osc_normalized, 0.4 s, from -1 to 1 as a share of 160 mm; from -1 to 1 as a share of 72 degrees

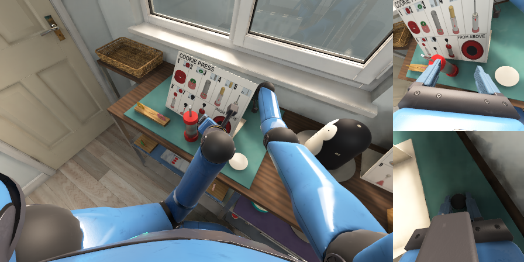R 820 -160 34, 51 49 -71, 70 -72 0, 34. L 462 -29 220, 76 0 -64, -40 -78 -48, 78. Base. Camera 103 5 683, 58 4 -81, 7 -100 0

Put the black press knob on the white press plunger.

[-0.002, 0.000, 0.083, 0.000, 0.000, 0.000, 1.00, 0.000, 0.000, 0.000, 0.000, 0.000, 0.000, -0.67, 0.000, 0.000, 0.000]
